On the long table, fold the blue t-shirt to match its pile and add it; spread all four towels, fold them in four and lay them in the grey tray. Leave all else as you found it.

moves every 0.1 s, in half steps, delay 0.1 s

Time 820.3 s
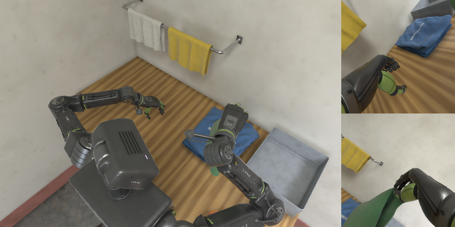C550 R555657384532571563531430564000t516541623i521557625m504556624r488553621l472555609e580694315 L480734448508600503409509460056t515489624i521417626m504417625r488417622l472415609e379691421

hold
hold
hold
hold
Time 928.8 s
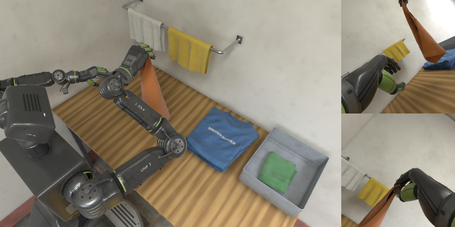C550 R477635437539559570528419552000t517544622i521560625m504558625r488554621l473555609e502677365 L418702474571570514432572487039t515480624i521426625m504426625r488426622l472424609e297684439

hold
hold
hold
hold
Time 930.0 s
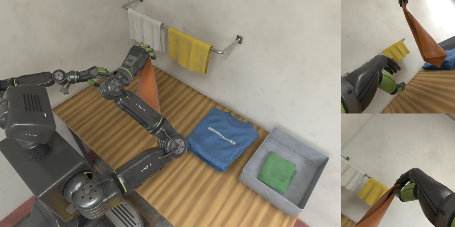C550 R477635437539559570528419552000t517544622i521560625m504558625r488554621l473555609e502677365 L418702474571570514432572487039t515480624i521426625m504426625r488426622l472424609e297684439

hold
hold
hold
hold
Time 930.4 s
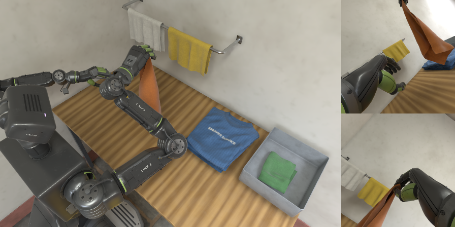C550 R477635437539559570528419552000t517544622i521560625m504558625r488554621l473555609e502677365 L418702474571570514432572487039t515480624i521426625m504426625r488426622l472424609e297684439

hold
hold
hold
hold
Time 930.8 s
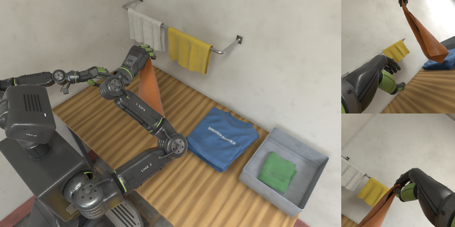C550 R477635437539559570528419552000t517544622i521560625m504558625r488554621l473555609e502677365 L418702474571570514432572487039t515480624i521426625m504426625r488426622l472424609e297684439

hold
hold
hold
hold
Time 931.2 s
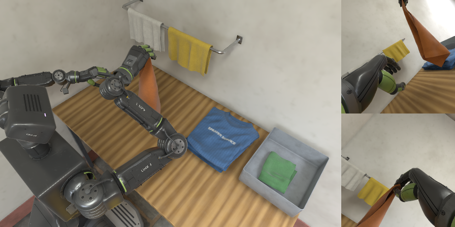C550 R477635437539559570528419552000t517544622i521560625m504558625r488554621l473555609e502677365 L418702474571570514432572487039t515480624i521426625m504426625r488426622l472424609e297684439

hold
hold
hold
hold
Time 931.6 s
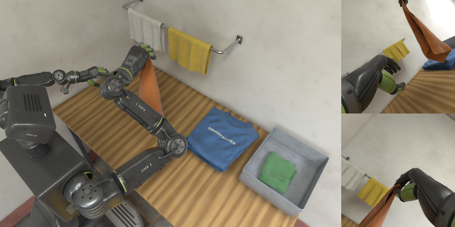C550 R477635437539559570528419552000t517544622i521560625m504558625r488554621l473555609e502677365 L418702474571570514432572487039t515480624i521426625m504426625r488426622l472424609e297684439

hold
hold
hold
hold
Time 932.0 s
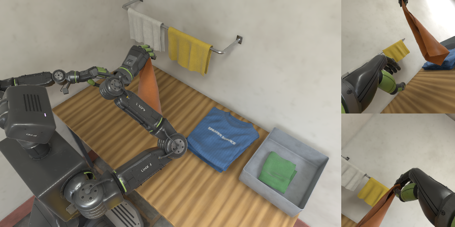C550 R477635437539559570528419552000t517544622i521560625m504558625r488554621l473555609e502677365 L418702474571570514432572487039t515480624i521426625m504426625r488426622l472424609e297684439

hold
hold
hold
hold
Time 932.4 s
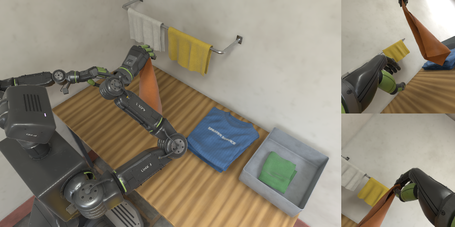C550 R477635437539559570528419552000t517544622i521560625m504558625r488554621l473555609e502677365 L418702474571570514432572487039t515480624i521426625m504426625r488426622l472424609e297684439

hold
hold
hold
hold
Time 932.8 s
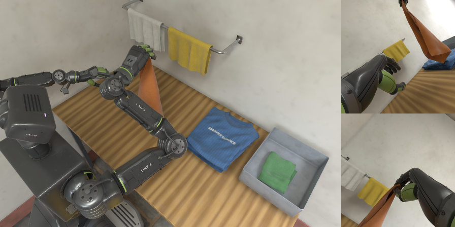C550 R477635437539559570528419552000t517544622i521560625m504558625r488554621l473555609e502677365 L418702474571570514432572487039t515480624i521426625m504426625r488426622l472424609e297684439

hold
hold
hold
hold
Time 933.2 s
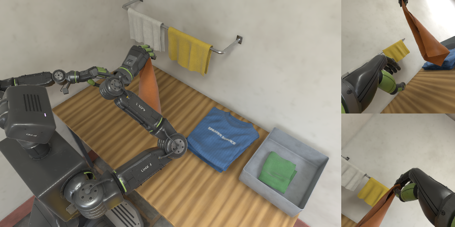C550 R477635437539559570528419552000t517544622i521560625m504558625r488554621l473555609e502677365 L418702474571570514432572487039t515480624i521426625m504426625r488426622l472424609e297684439

hold
hold
hold
hold
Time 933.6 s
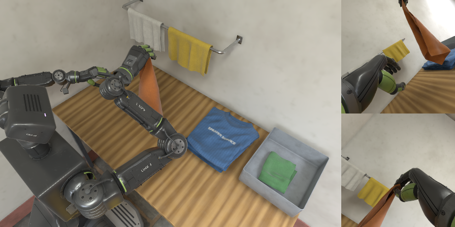C550 R477635437539559570528419552000t517544622i521560625m504558625r488554621l473555609e502677365 L418702474571570514432572487039t515480624i521426625m504426625r488426622l472424609e297684439

hold
hold
hold
hold
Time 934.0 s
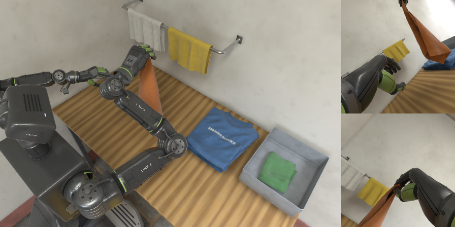C550 R477635437539559570528419552000t517544622i521560625m504558625r488554621l473555609e502677365 L418702474571570514432572487039t515480624i521426625m504426625r488426622l472424609e297684439

hold
hold
hold
hold
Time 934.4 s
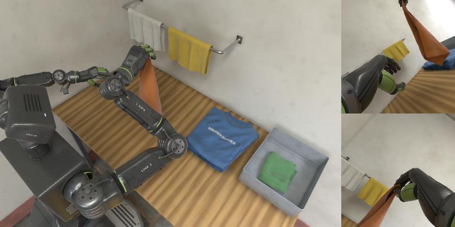C550 R477635437539559570528419552000t517544622i521560625m504558625r488554621l473555609e502677365 L418702474571570514432572487039t515480624i521426625m504426625r488426622l472424609e297684439

hold
hold
hold
hold
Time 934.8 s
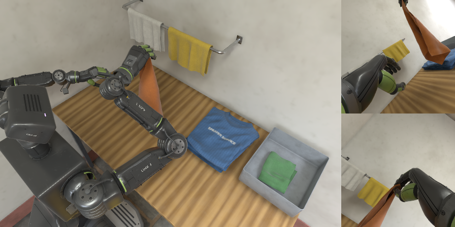C550 R477635437539559570528419552000t517544622i521560625m504558625r488554621l473555609e502677365 L418702474571570514432572487039t515480624i521426625m504426625r488426622l472424609e297684439

hold
hold
hold
hold
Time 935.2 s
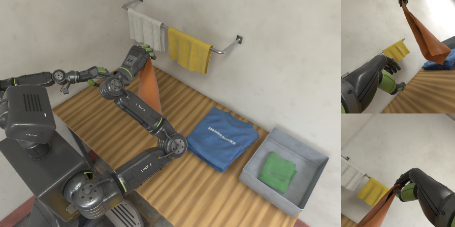C550 R477635437539559570528419552000t517544622i521560625m504558625r488554621l473555609e502677365 L418702474571570514432572487039t515480624i521426625m504426625r488426622l472424609e297684439

hold
hold
hold
hold
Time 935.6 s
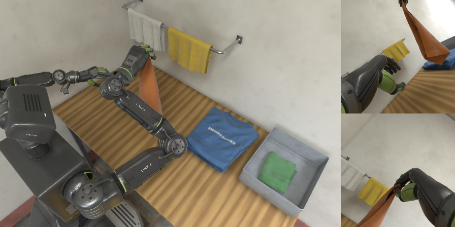C550 R477635437539559570528419552000t517544622i521560625m504558625r488554621l473555609e502677365 L418702474571570514432572487039t515480624i521426625m504426625r488426622l472424609e297684439

hold
R498496497500494500500
R498496497500490500500
R498496497500488500500
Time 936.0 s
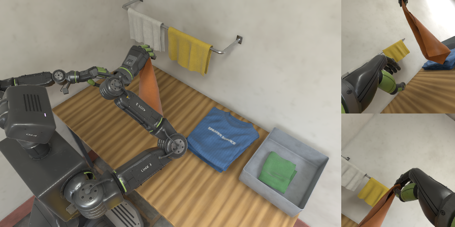C550 R477635437537559571527419553000t517544622i521560625m504558625r488554621l473555609e503678364 L418702474571570514432572487039t515480624i521426625m504426625r488426622l472424609e297684439

R499496498500486500500
R499496498500484500500
R499496498500484500500
R499498498499484498500
